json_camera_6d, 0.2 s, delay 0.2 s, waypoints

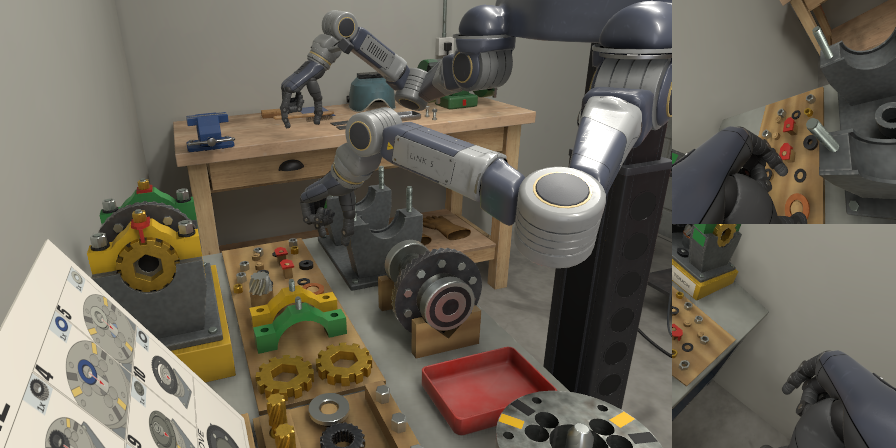R -82 -246 1256, 5 92 38, -93 18 -33, 38, tips 15 10 124, 15 83 125, 6 44 74, -10 40 66, -21 39 60. L -5 18 959, 4 92 39, 73 24 -64, 26, tips 15 -18 125, 15 -75 125, 6 -43 74, -10 -40 66, -21 -39 59. Base. Camera 505, -5 -92 -39
{"right": {"position": [-0.082, -0.246, 1.256], "rotation": [0.372, 0.342, -0.863, -0.927, 0.183, -0.327], "gripper": 0.038, "thumb": [0.015, 0.010, 0.124], "index": [0.015, 0.083, 0.125], "middle": [0.006, 0.044, 0.074], "ring": [-0.010, 0.040, 0.066], "little": [-0.021, 0.039, 0.060]}, "left": {"position": [-0.005, 0.018, 0.959], "rotation": [0.686, -0.311, 0.658, 0.726, 0.242, -0.644], "gripper": 0.026, "thumb": [0.015, -0.018, 0.125], "index": [0.015, -0.075, 0.125], "middle": [0.006, -0.043, 0.074], "ring": [-0.010, -0.040, 0.066], "little": [-0.021, -0.039, 0.059]}, "base": [0.000, 0.000, 0.000]}

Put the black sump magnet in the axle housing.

{"right": {"position": [-0.082, -0.247, 1.256], "rotation": [0.365, 0.348, -0.864, -0.930, 0.180, -0.320], "gripper": 0.037, "thumb": [0.015, 0.011, 0.124], "index": [0.015, 0.083, 0.126], "middle": [0.007, 0.044, 0.074], "ring": [-0.010, 0.040, 0.066], "little": [-0.022, 0.039, 0.059]}, "left": {"position": [-0.051, 0.037, 1.046], "rotation": [0.665, -0.320, 0.674, 0.745, 0.238, -0.623], "gripper": 0.026, "thumb": [0.015, -0.018, 0.125], "index": [0.015, -0.075, 0.125], "middle": [0.006, -0.043, 0.074], "ring": [-0.010, -0.040, 0.066], "little": [-0.021, -0.039, 0.059]}, "base": [0.000, 0.000, 0.000]}
